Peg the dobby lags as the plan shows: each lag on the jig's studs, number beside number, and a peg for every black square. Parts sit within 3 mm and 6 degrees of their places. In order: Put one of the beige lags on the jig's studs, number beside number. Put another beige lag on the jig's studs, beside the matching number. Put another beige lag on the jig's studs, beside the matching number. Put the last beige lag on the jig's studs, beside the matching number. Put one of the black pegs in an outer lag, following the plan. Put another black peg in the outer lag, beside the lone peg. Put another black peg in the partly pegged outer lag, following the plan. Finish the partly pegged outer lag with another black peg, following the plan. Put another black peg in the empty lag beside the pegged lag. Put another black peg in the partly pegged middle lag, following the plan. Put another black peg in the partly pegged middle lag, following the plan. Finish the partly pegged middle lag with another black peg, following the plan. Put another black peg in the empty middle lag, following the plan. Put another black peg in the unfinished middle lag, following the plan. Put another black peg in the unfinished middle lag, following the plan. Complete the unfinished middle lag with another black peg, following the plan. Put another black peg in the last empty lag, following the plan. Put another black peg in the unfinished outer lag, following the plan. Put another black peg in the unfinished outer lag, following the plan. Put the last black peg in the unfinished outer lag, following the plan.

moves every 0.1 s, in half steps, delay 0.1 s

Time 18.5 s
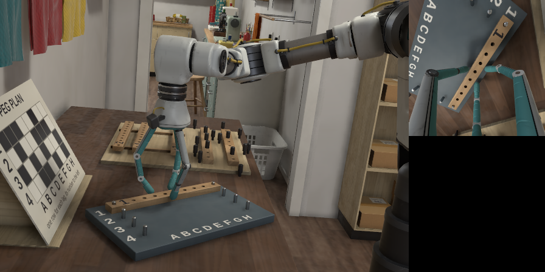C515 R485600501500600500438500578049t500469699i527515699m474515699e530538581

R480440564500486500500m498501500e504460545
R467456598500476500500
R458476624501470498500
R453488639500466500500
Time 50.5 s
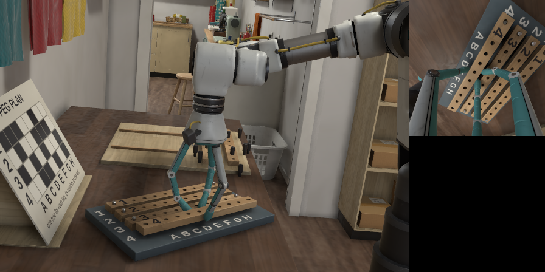C515 R504602478500600499439500579031t500472700i515511698m485511698e527537567

R503498497t500498500i503501500m497501500
Rt500498500i503501500m497501500
Rt500500501
Rt500502500i505502501m495502501
Rt500502500i505502501m495502501
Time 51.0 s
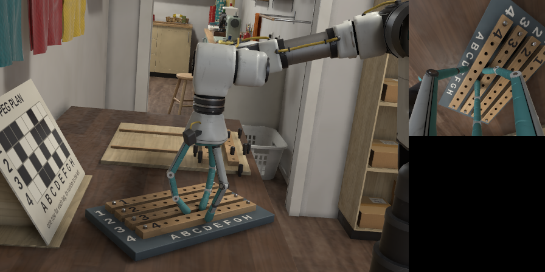C515 R504602478500600499439500579037t500470700i519512698m481512698e527537567

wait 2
Ri502501500
Rm498501500
Ri502502500
R501496498m498502500
R501482498e496486499
R502466501t500503500i499500501m500500501e493476502
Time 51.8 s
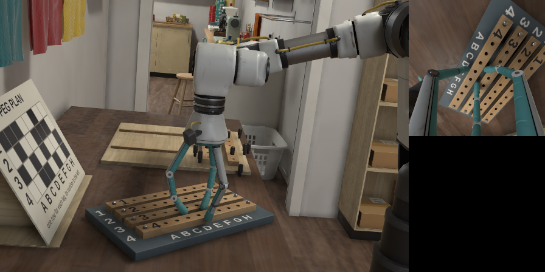C515 R504602477500600499439500579042t500471700i523514699m477514699e527537567

R502450510t500509500i494496501m506496501
R502440525t500511500i491494501m509494501
R503448558501500498500t500506500i496497500m504497500
R503462592t500503500i496497500m504498500
